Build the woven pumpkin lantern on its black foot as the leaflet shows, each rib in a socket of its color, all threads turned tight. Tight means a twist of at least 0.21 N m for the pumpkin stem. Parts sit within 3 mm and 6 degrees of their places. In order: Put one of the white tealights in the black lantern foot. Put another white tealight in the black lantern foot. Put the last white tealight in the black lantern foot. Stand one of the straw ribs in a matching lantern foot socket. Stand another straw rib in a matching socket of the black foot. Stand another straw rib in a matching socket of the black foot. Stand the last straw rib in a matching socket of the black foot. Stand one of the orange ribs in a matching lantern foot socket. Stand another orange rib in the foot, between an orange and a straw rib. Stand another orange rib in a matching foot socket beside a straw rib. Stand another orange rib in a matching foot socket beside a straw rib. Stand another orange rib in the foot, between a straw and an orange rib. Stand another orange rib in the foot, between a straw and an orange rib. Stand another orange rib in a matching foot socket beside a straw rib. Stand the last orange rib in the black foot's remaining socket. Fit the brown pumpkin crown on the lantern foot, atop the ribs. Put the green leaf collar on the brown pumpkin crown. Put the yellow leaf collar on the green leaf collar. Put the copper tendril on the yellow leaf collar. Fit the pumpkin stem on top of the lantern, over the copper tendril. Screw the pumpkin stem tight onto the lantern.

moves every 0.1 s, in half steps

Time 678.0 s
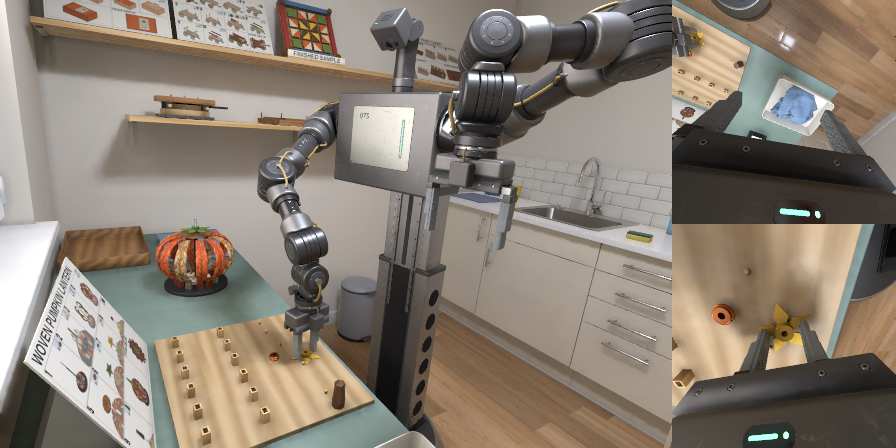C514 R491645464500600500571500571042e463540505 L554541396500600500570500429110e613460406

R500500500
R500500500500500500460
R500500500500500500460
R500500500500500500460
R500500500500500500465
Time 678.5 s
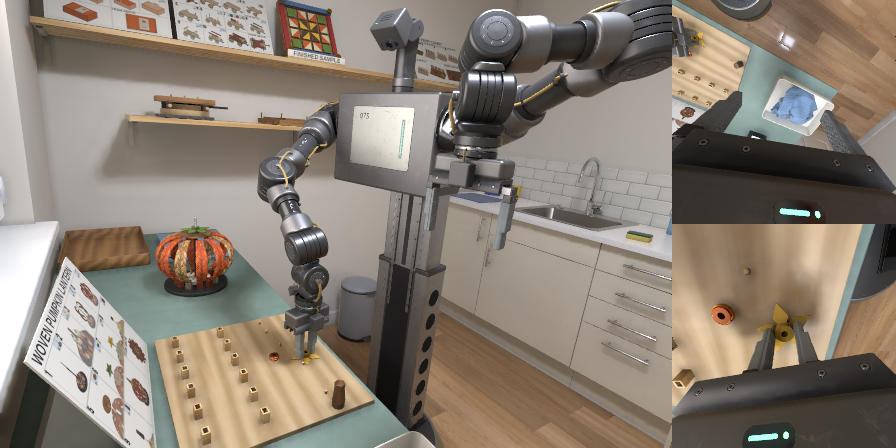C514 R490645464500600500571500571024e463540505 L554541396500600500570500429110e613460406

hold
hold
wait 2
R499478502
R499454502
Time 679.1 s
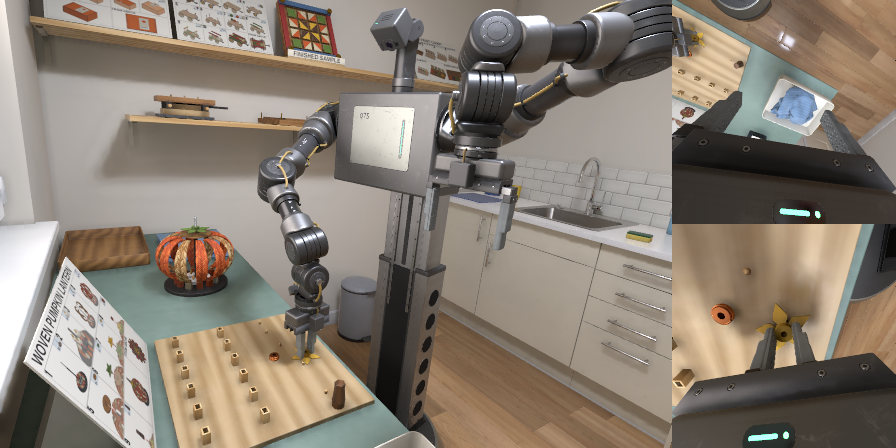C514 R491644464500600500571500571023e462539505 L554541396500600500570500429110e613460406

R499424502
R492404507
R471398528500502500500
R445408551501506498500e411438532
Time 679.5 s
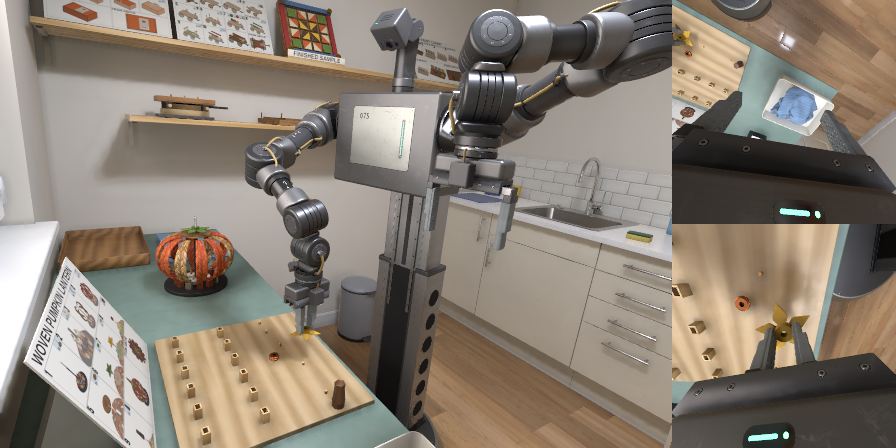C514 R488625466499600499571501570023e451529505 L554541396500600500570500429110e613460406

R420426572501508498500e397442554
R408444585503510500500
R404454590503510500500e402446576
R403454592501510498500e406436584
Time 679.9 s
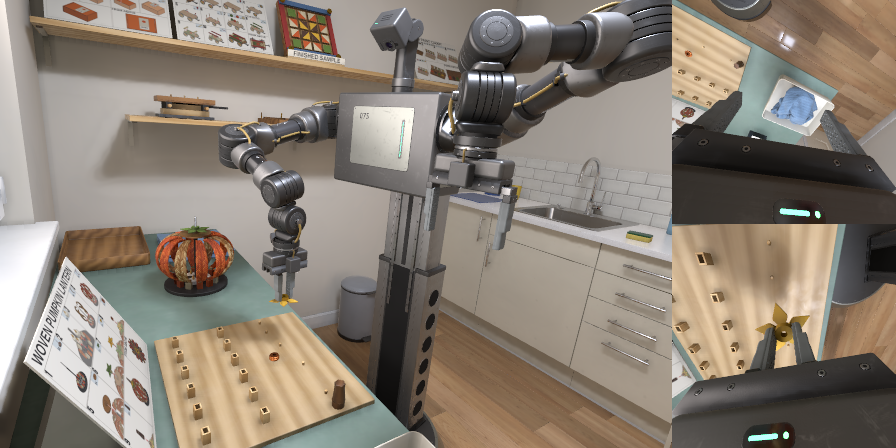C514 R471613481500600500575500566023e431518518 L554541396500600500570500429110e613460406

R403452592500508500500
R404454593503508500500
R404454590503510500500
R404454590501510498500
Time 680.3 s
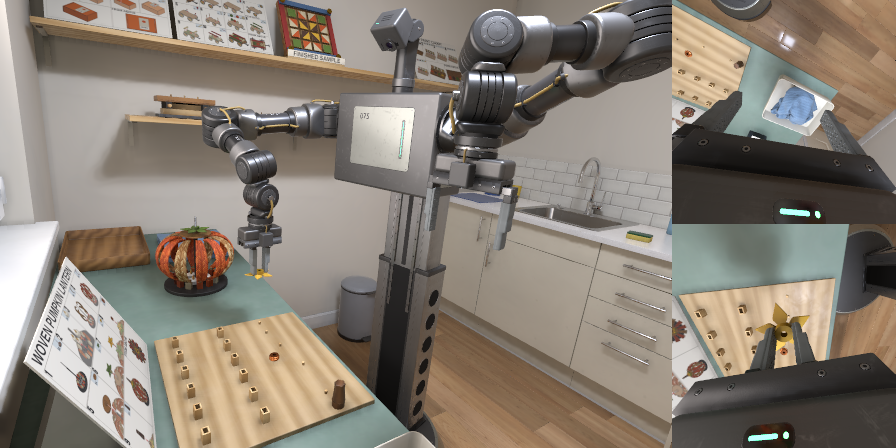C514 R451603499500600500579500561023e414507538 L554541396500600500570500429110e613460406

R404454590500510500500e449454620
R404454590502510501500e459452620
R405454588502508501500e468458625
R408454588500508500500e480460626
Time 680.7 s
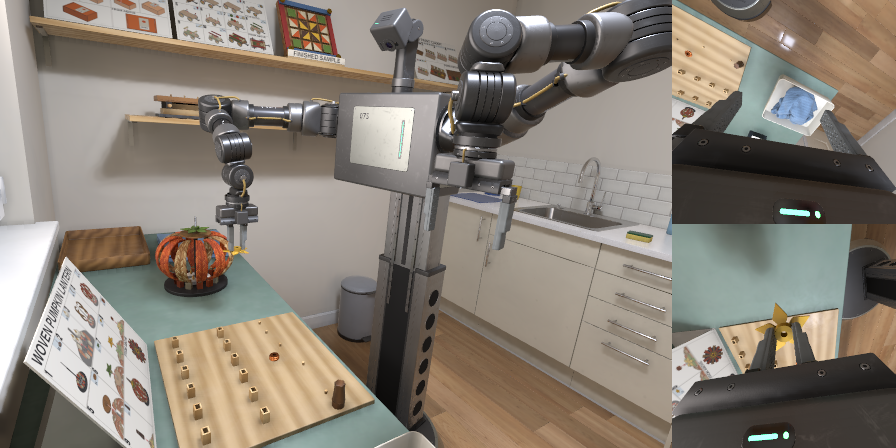C514 R434595515500600500583500556023e404498564 L554541396500600500570500429110e613460406

R407454587500510500500
R404454590500510500500
R407458590502510501500
R407454587502508501500
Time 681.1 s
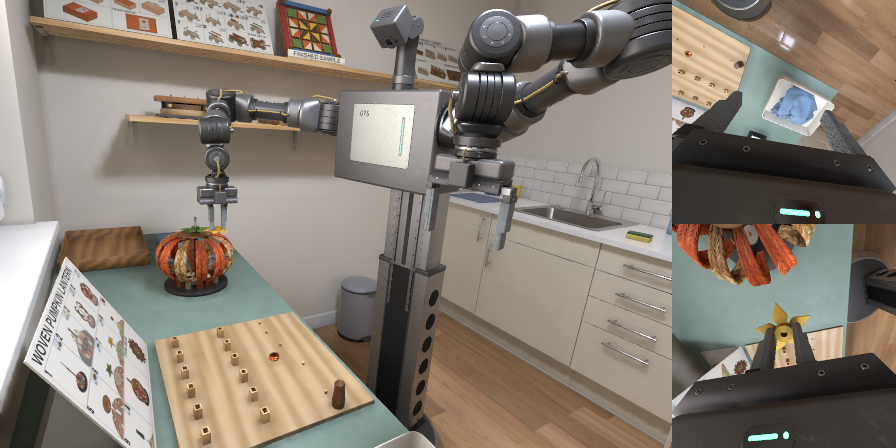C514 R414585533500600500586500551023e403492590 L554541396500600500570500429110e613459406

R410454582502508501500e517462585
R421460575500508500500e519464566
R437468557500508500500e515480552
R455476541
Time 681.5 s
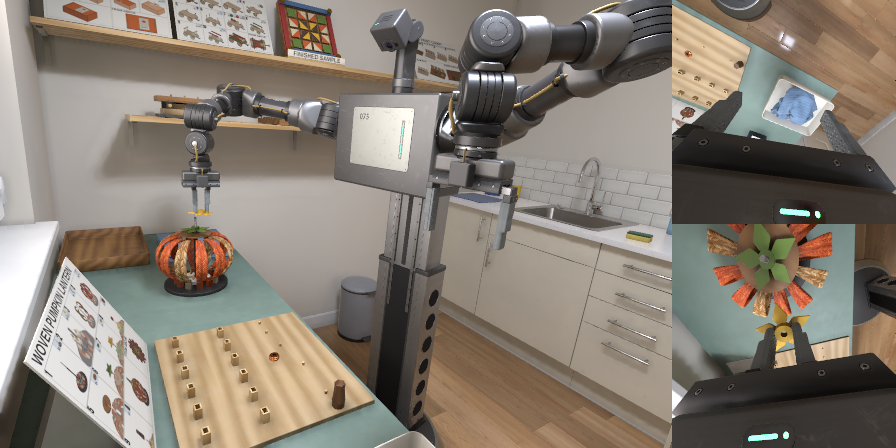C514 R396577549500600500589500546023e406486606 L554541396500600500570500429110e613460406

R477490523502502501500
hold
hold
hold
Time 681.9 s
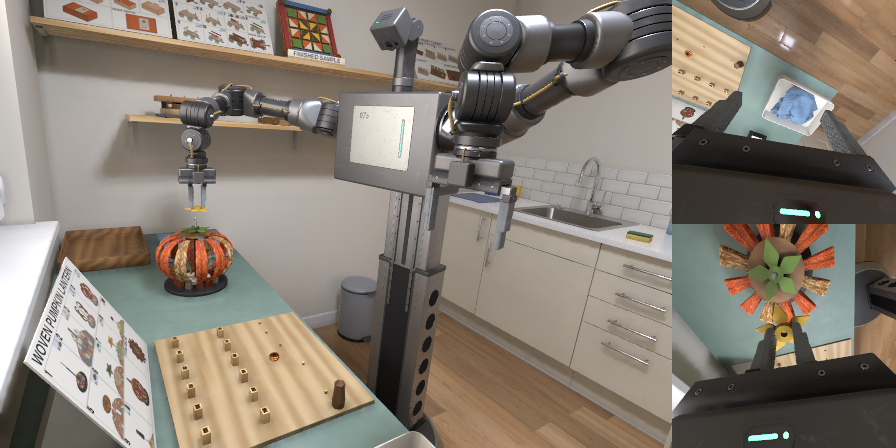C514 R392575553500600500590500544023e407486608 L554541396500600500570500429110e613460406

hold
hold
hold
hold
hold
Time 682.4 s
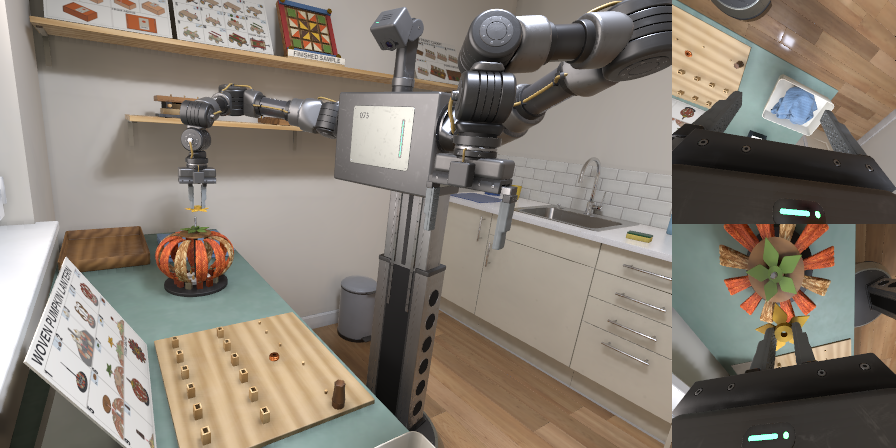C514 R392575553500600500590500544023e407486608 L554541396500600500570500429110e613460406

hold
hold
R488506521
R477512546501502498500
R468520567
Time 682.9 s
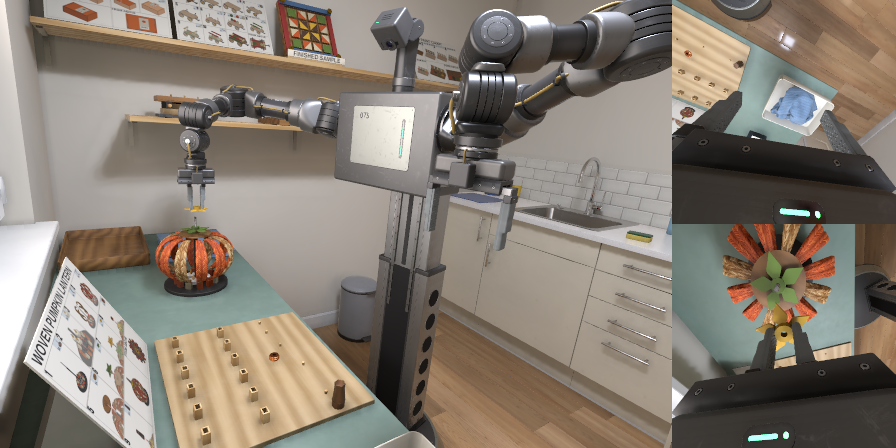C514 R389576558500600501590499544023e408487611 L554541396500600500570500429110e613460406

R467524571500502500500
R476530553
R487530526
R495522506502500501500
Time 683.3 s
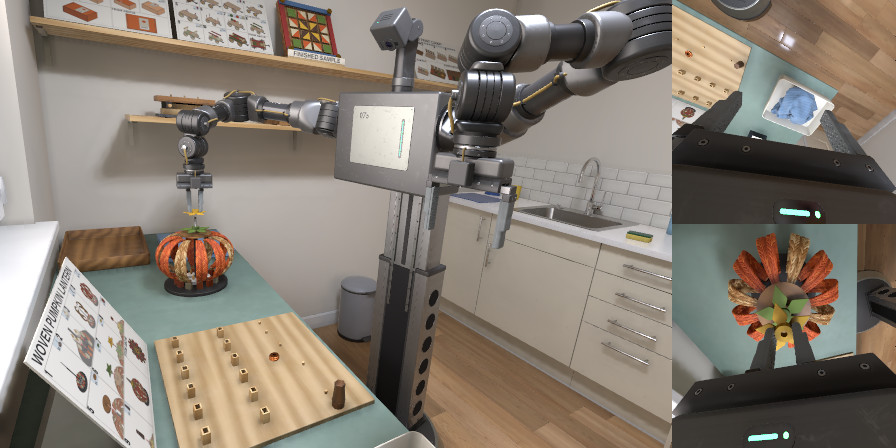C514 R385582567500600500590499543023e410490617 L554541396500600500570500429110e613460406

R499514502
hold
hold
hold
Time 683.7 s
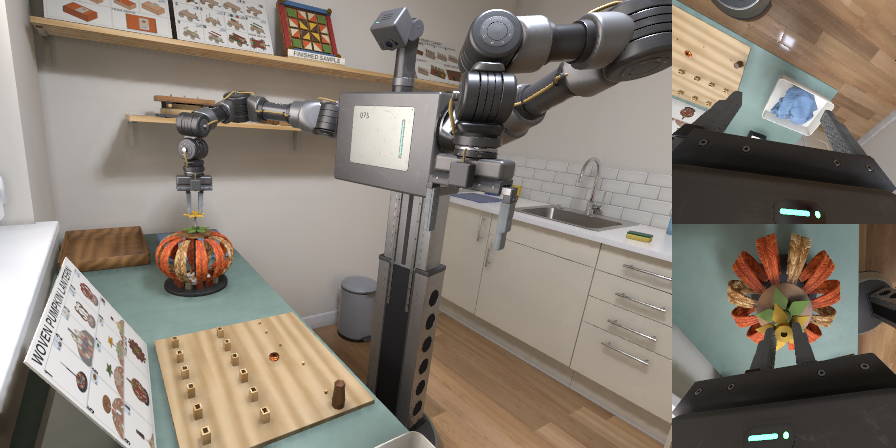C514 R385583567500600501590500543023e409491617 L554541396500600500570500429110e613460406

hold
R500502500
R500504500
R500506500
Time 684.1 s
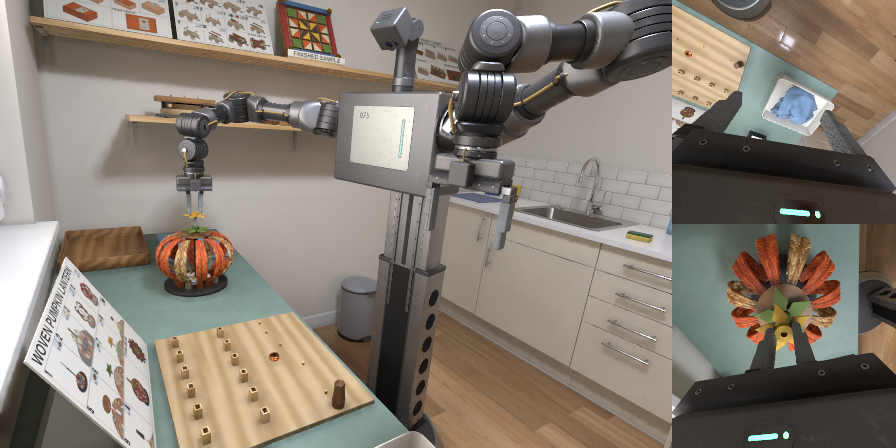C514 R385584568500600501590500543023e409491617 L554541396500600500570500429110e613460406

R500508500
R500508500
R500508500
R500506500
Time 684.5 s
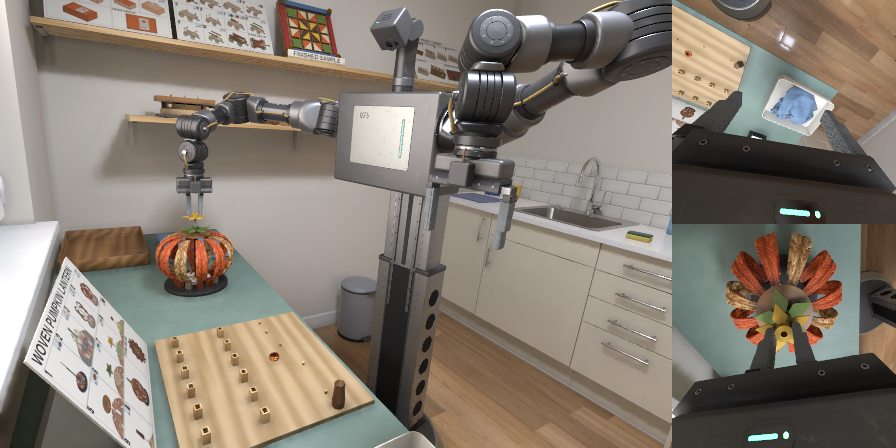C514 R385585568500600501590500543023e409492617 L554541396500600500570500429110e613460406

hold
hold
hold
R502518501
R502538501
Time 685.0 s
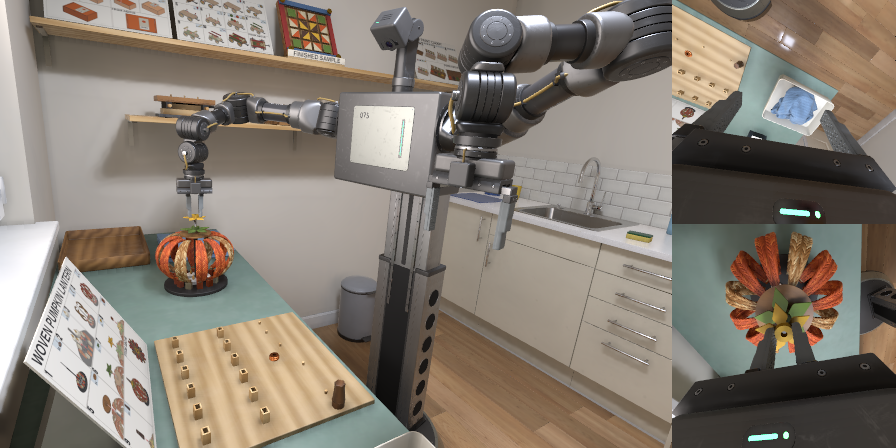C514 R385587568500600501590500543023e409493616 L554541396500600500570500429110e613460406

R500542500
R499530502
R500516500
hold
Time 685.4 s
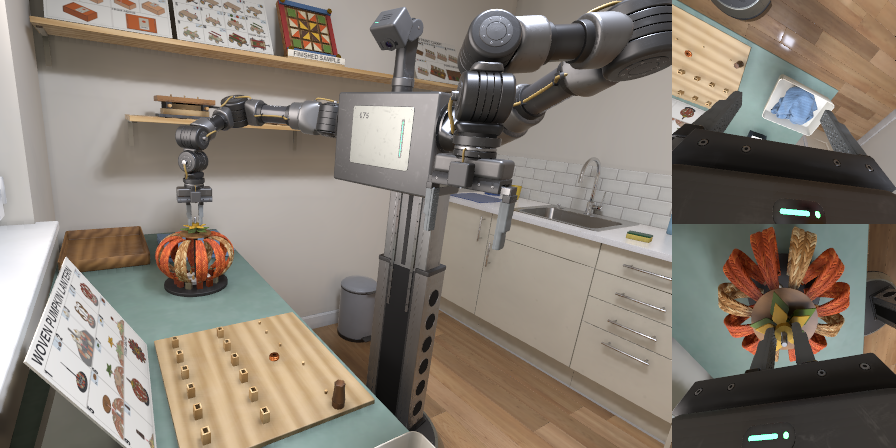C514 R385593568500600501590499543023e408495615 L554541396500600500570500429110e613460406

hold
hold
hold
R500500500500500500510
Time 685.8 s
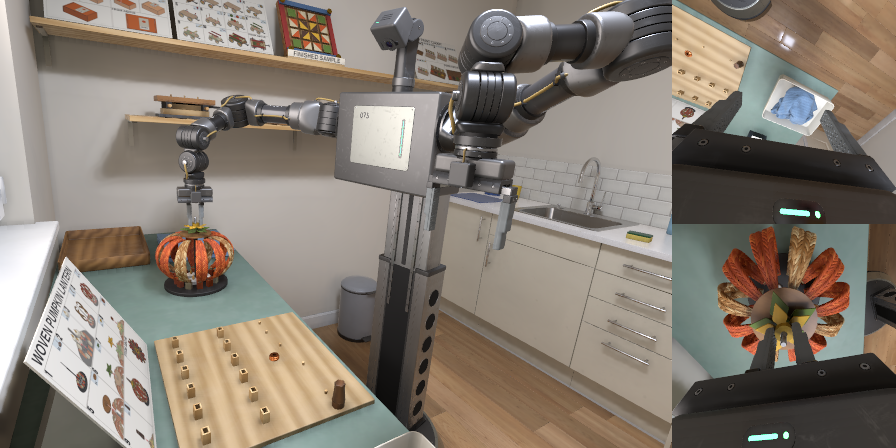C514 R385593568500600501590500543023e408495615 L554541396500600500570500429110e613460406

hold
hold
hold
R500496500
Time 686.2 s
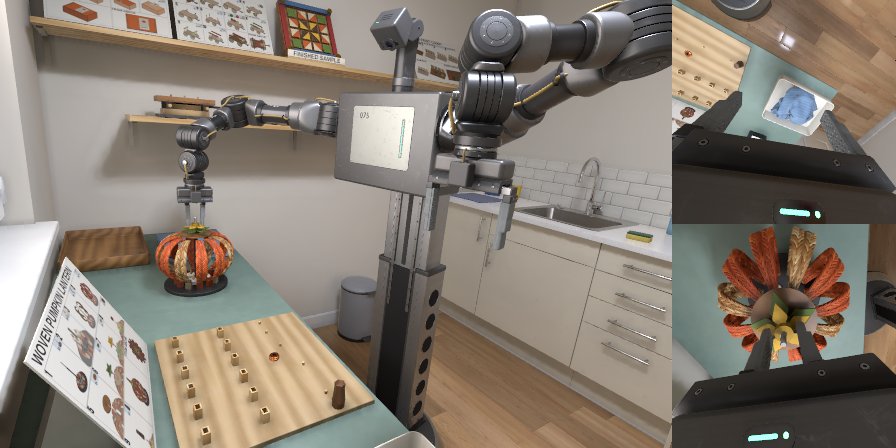C514 R385593568500600501590500543033e408495615 L554541396500600500570500429110e613460406

R500478500
R501454498e504476511
R506426492e505466507
R516414480500496500509e505462504
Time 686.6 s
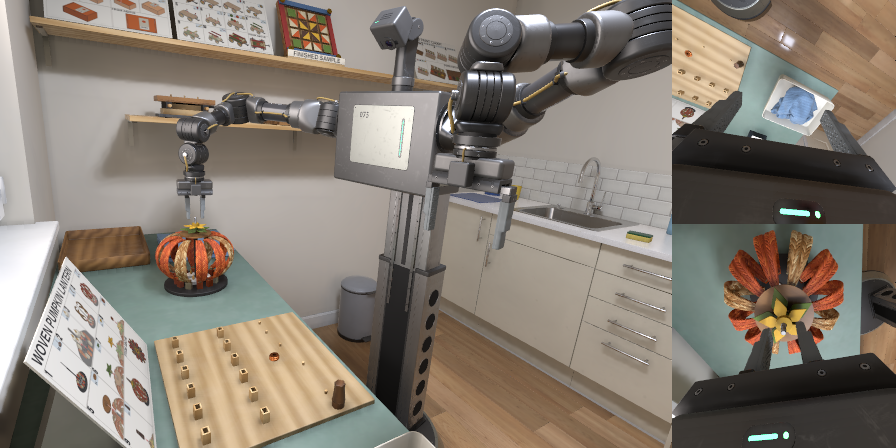C514 R385585567500600501590500543033e409491617 L554541396500600500570500429110e613460406

R541454448500490500500
R564502415501486498500
R577538398501484498500
R578546394500482500500
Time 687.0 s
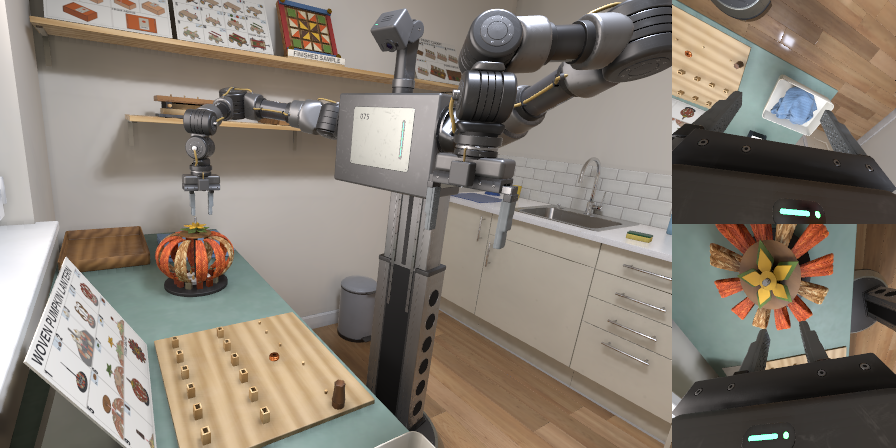C514 R396582553500600501586500551042e406489607 L554541396500600500570500429110e613460406

R580548395498482499500e477516393
R580546398498482499500e482518387
R582546399498482499500e489520377
R580546398498482499500
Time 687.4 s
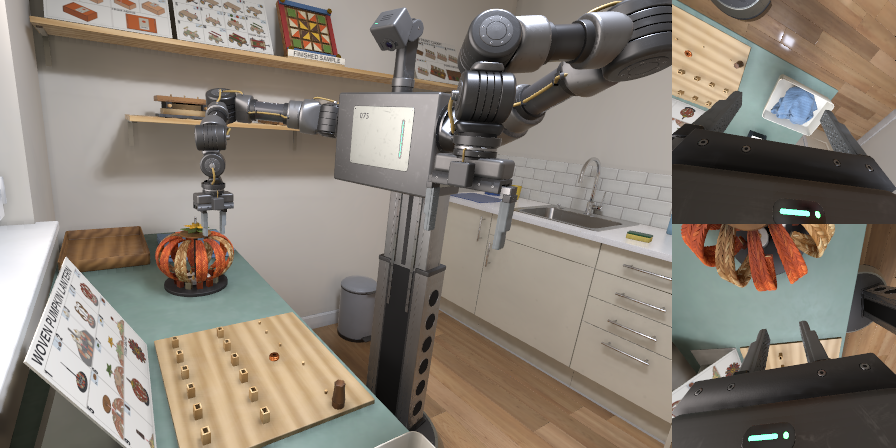C514 R411590534500600501580500560042e403493583 L554541396500600500570500429110e613460406

R579546396498482499500
R579546396500484500500
R579546399500484500500
R579546399498482499500e536538376
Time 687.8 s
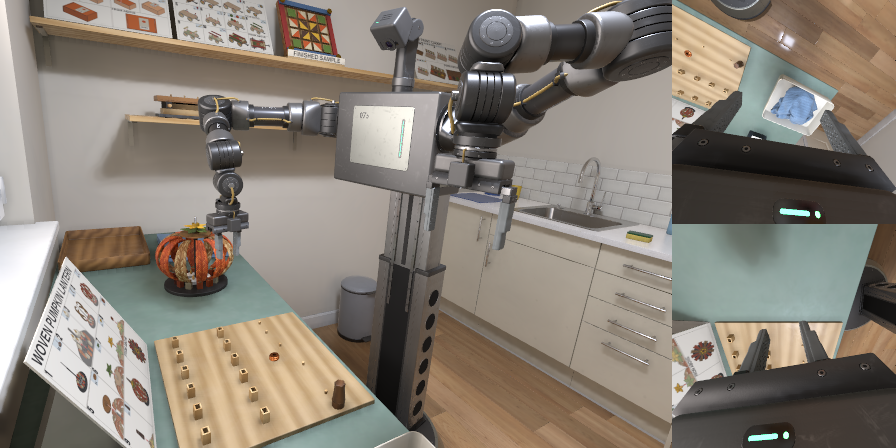C514 R430601511500600501571499570042e406501557 L554541396500600500570500429110e613460406

R578546401497482500500e545538381
R579546399499482502500e557538379
R580546398500482500500e564538385
R577544398498482499500
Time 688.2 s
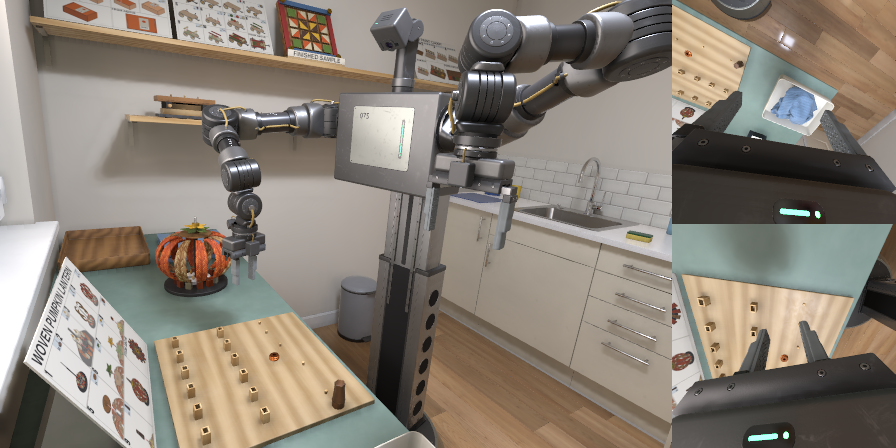C514 R446611490500600501561499579042e418508532 L554541396500600500570500429110e613460406

R580546398497482500500
R578544401499484502500
R575544404499484502500
R566538412499486502500
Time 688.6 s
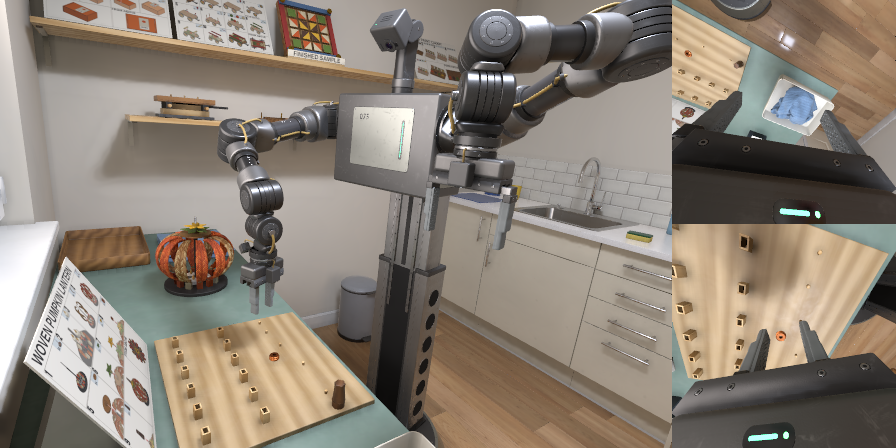C514 R462620470500600501552499586042e436517513 L554541396500600500570500429110e613460406

R553532432500488500500
R537522453498492499500e559514460
R517510475497494500500e532504479
R505502491
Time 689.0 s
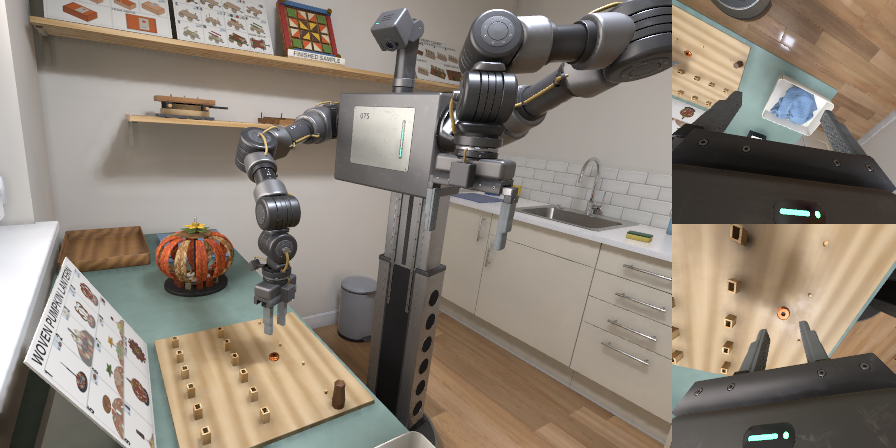C514 R471625459500600500546500589042e449521504 L554541396500600500570500429110e613460406

hold
hold
hold
hold
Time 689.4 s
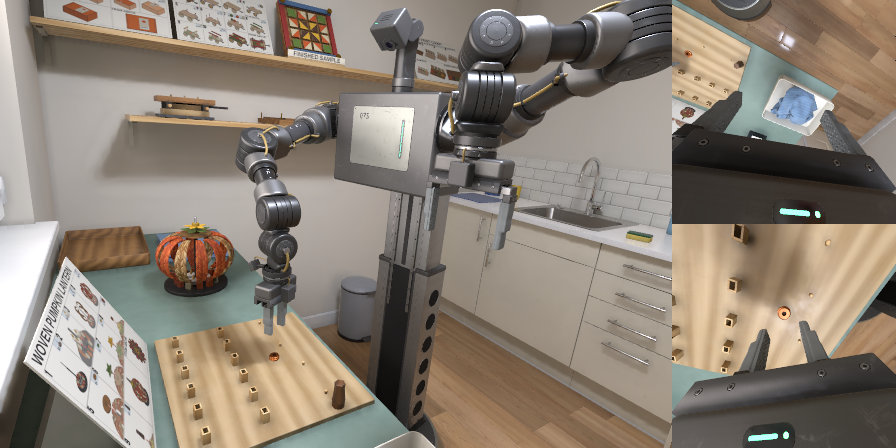C514 R471625459500600500545500589042e449521504 L554541396500600500570500429110e613460406

R500516500
R500536500
R502558501
R500566500e529558505
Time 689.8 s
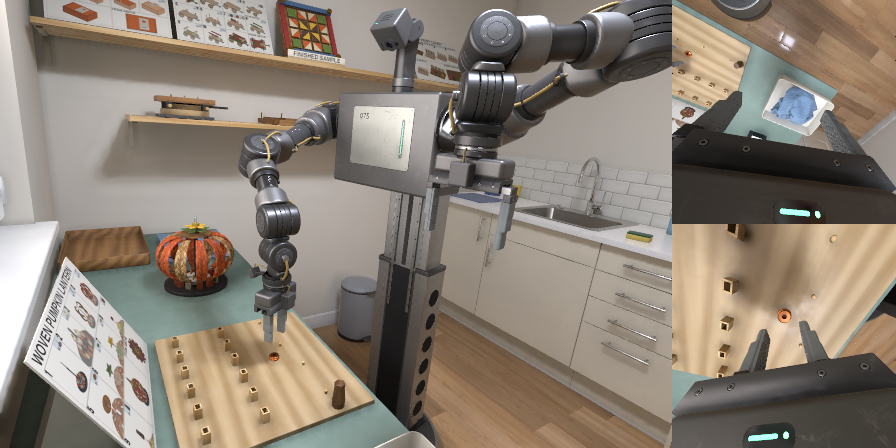C514 R471632459500600500545500589042e452526504 L554541396500600500570500429110e613460406

R500564500e529558508
R500554500e528550507
R500540500e523538506
R499530502e518530504
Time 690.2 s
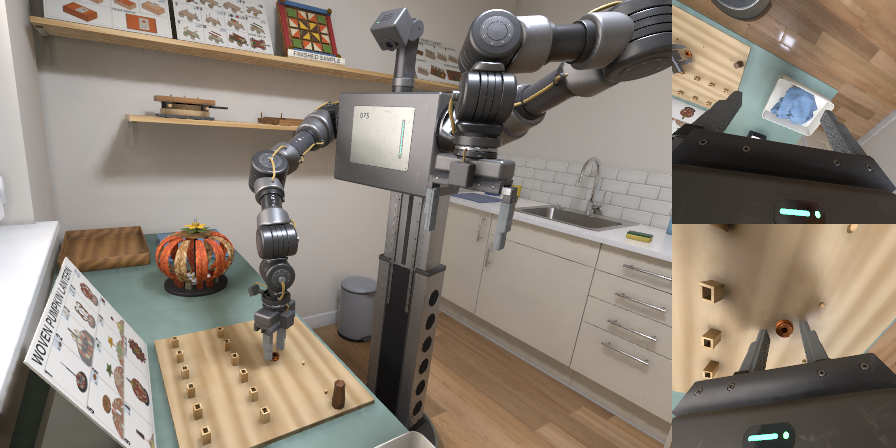C514 R471643459500600500545500589042e457537506 L554541396500600500570500429110e613460406

R499516502e509518502
hold
R500500500
R500500500500500500460
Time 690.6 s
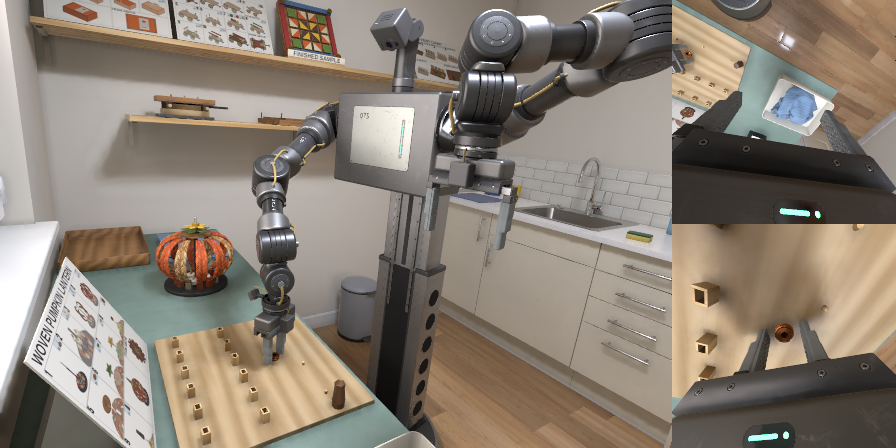C514 R471645459500600500545500589042e458539506 L554541396500600500570500429110e613460406

R500500500500500500460
R500500500500500500460
R500500500500500500466
hold
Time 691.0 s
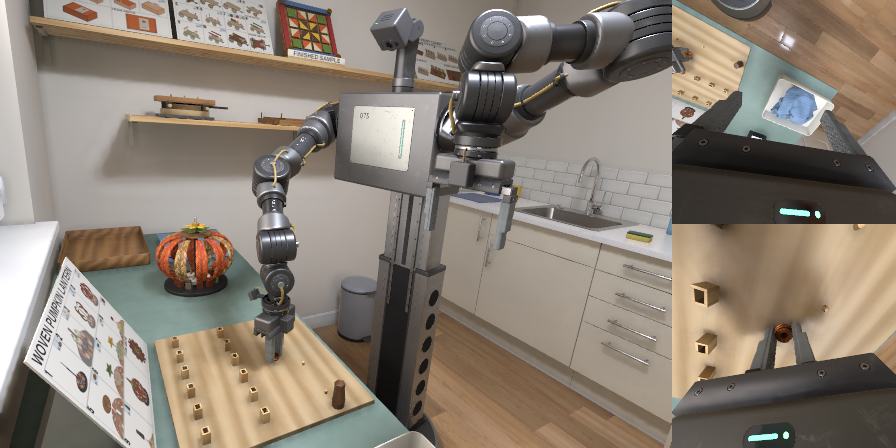C514 R471645459500600500545500589023e459539506 L554541396500600500570500429110e613460406

hold
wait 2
R499478502
R499452502
R496420502500502500500
